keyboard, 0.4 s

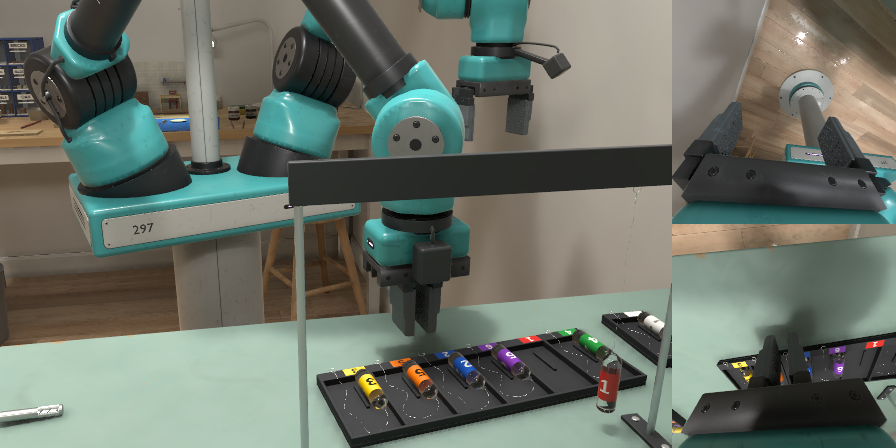R 79 290 583, 1 100 1, 96 -1 28, 13. L 227 147 911, 0 100 0, -88 0 -47, 94. Camera 329, 0 31 95, 100 1 0

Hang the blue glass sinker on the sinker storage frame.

R> a1 f2 q1
